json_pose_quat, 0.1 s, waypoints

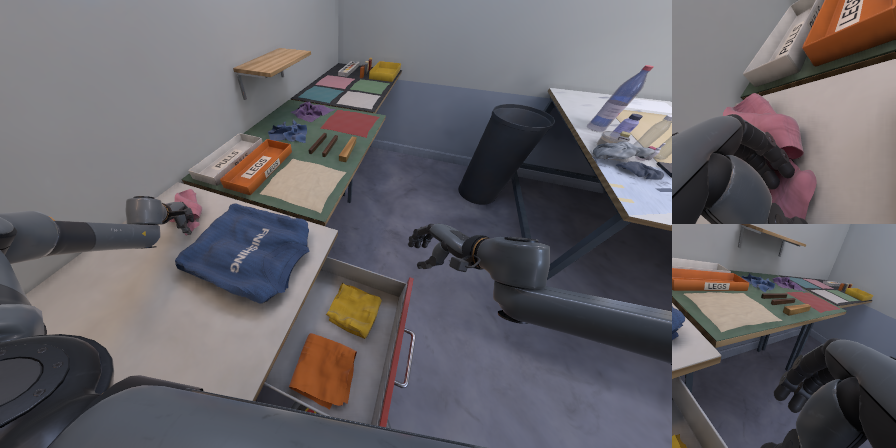R 480 -145 956, 5 36 -93, 96 23 14, 40, tips 17 18 123, 26 75 124, 6 75 125, -15 75 121. L 579 613 821, 5 2 -100, -87 -49 -6, 38, tips 17 -19 124, 26 -74 125, 6 -74 124, -15 -75 121. Base. Head 9 49. Camera 127 12 1437, 65 10 -75, 15 -99 0
{"right": {"position": [0.480, -0.145, 0.956], "rotation": [0.092, -0.598, -0.779, -0.162], "gripper": 0.040, "thumb": [0.017, 0.018, 0.123], "index": [0.026, 0.075, 0.124], "middle": [0.006, 0.075, 0.125], "ring": [-0.015, 0.075, 0.121]}, "left": {"position": [0.579, 0.613, 0.821], "rotation": [0.023, -0.864, 0.502, -0.017], "gripper": 0.038, "thumb": [0.017, -0.019, 0.124], "index": [0.026, -0.074, 0.125], "middle": [0.006, -0.074, 0.124], "ring": [-0.015, -0.075, 0.121]}, "base": [0.000, 0.000, 0.000], "head": [0.150, 0.849]}

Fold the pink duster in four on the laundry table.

{"right": {"position": [0.480, -0.146, 0.956], "thumb": [0.017, 0.018, 0.124], "index": [0.026, 0.075, 0.125]}, "left": {"position": [0.580, 0.614, 0.817], "rotation": [0.025, -0.864, 0.503, -0.017], "thumb": [0.017, -0.019, 0.123]}, "base": [0.000, 0.000, -0.001], "head": [0.158, 0.843]}
